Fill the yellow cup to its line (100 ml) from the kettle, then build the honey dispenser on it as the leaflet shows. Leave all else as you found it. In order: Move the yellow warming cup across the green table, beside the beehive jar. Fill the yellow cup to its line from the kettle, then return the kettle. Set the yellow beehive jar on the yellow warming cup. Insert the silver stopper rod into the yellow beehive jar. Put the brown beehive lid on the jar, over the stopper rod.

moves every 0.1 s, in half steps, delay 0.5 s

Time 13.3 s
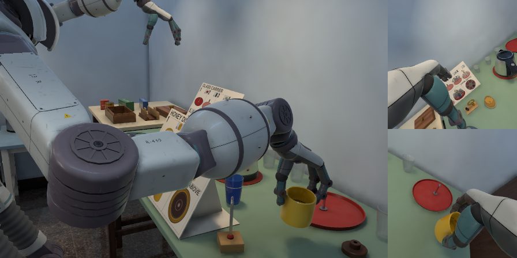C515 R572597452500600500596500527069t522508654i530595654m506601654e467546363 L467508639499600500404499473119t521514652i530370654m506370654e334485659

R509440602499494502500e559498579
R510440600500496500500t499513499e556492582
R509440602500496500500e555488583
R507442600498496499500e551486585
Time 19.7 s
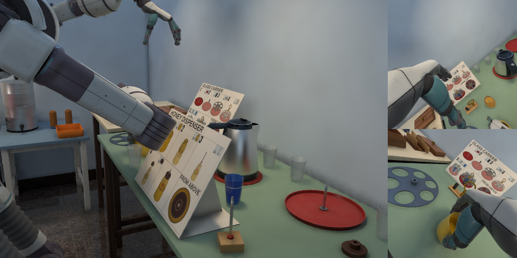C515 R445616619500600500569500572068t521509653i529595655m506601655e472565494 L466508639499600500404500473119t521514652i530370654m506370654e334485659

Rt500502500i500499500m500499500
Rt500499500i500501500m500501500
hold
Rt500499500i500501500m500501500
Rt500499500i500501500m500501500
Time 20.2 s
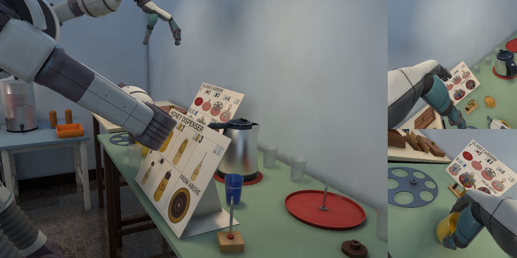C515 R445616619500600500569500572068t521509653i529595655m506601655e472565494 L467508639499600500404500473119t521514652i530370654m506370654e334485659

Rt500496500i500504500m500504500
Rt500494500i500510500m500508500
Rt500492500i500516500m500510500
Rt500495500i500514500m500508500
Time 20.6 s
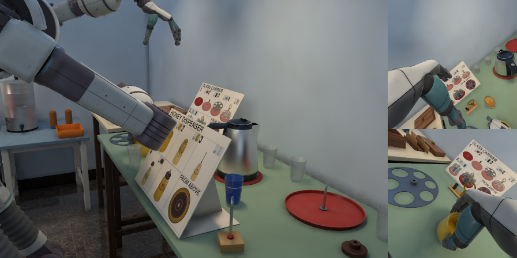C515 R445617619500600500569500572071t522507653i530596655m506602655e472565494 L467508639499600500404500473119t521514652i530370654m506370654e334485659

Rt500498500
Rt500502500
R500494500t500499500i500503500m500504500
R498478499t500497500i500505500m500505500
R498458499t500497500
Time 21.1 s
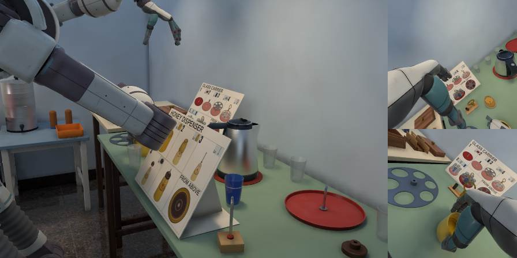C515 R445616619500600500569500572086t522501653i530606655m506610655e472565494 L467508639499600500404500473119t521514652i530370654m506370654e334485659

R501438498e514476508
R501428498e517470510
R500436500e513472512
R497458500e507482510
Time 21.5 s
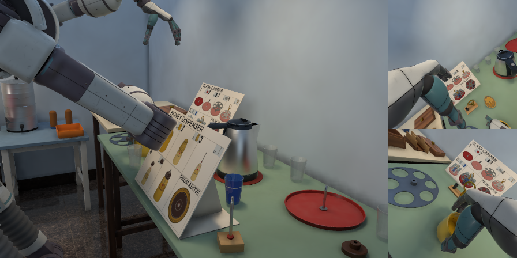C515 R445616619500600500569500572094t521500653i530615655m506615655e472565494 L467508639499600500404500473119t521514652i530370654m506370654e334485659

R502478501
hold
R500500500
hold
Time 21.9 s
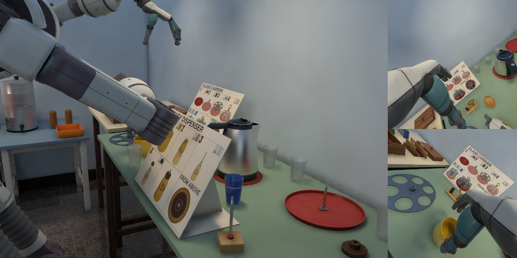C515 R445605619500600500569500572102t521497653i530619655m506619655e474561495 L467508639500600500404500473119t521514652i530370654m506370654e334485659

Lt502499500i500499500
Lt529481503i501488495m500494499
Lt564446493i503477488m500479496
Lt572411470i506460473m500459487
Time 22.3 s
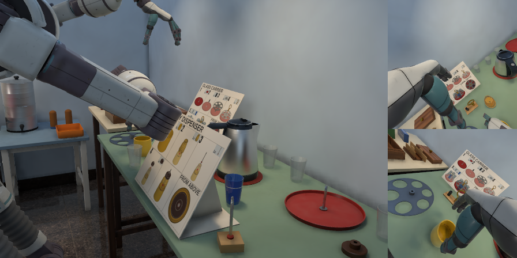C515 R445599619500600500569500572102t521497653i530619655m506619655e475558496 L467508639499600500404499473119t521514652i530370654m506370654e334485659

Lt538392446i507463471m501452476
Lt490407446i505471474m501469481
Lt473444466i502488487m500483486
Lt483480488i501498497m500494494
Lt494496498i499516513m500504502
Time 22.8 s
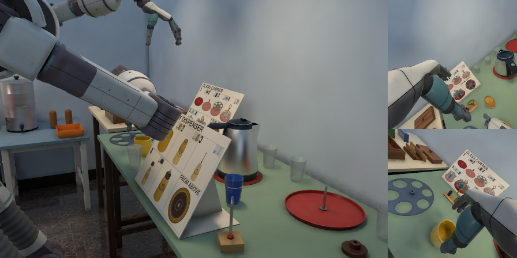C515 R445599619500600500569500572102t521497653i530619655m506619655e475558497 L467508639500600500404500473114t552496655i531360649m506362654e334485659

Lt502503503i497543519m500531517
Lt505505503i496561510m500558516
Lt506506504i497556496m501565506
Li499532490m501547494
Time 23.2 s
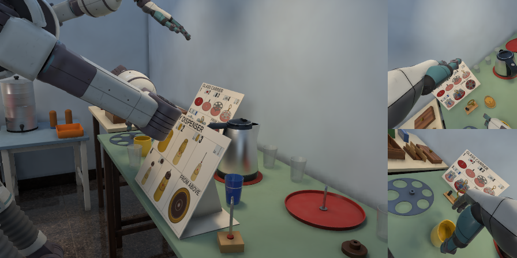C515 R445599619500600500569500572102t521497653i530619655m506619655e475558497 L467508639499600500404500473039t583380596i537324621m506316631e334485658

hold
Lt501501500i500504498m500509496
Lm500504497
R501500496 L501502498501502498500
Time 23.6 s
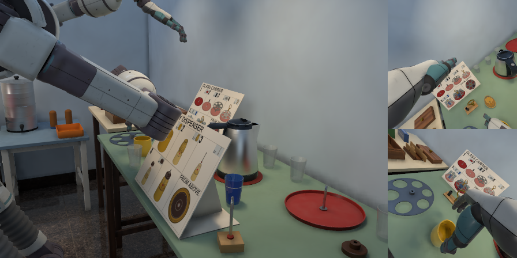C515 R445599619500600500569500572102t521497653i530619655m506619655e475558497 L467508639499600500404499473001t579378596i534367640m506345645e334485659

R500496480 L504504498502506497500
R500494463 L509510494506512495500e526586509
R499490442 L514514491511520488500e538624506
R499486424 L518520489514526485500e536630499
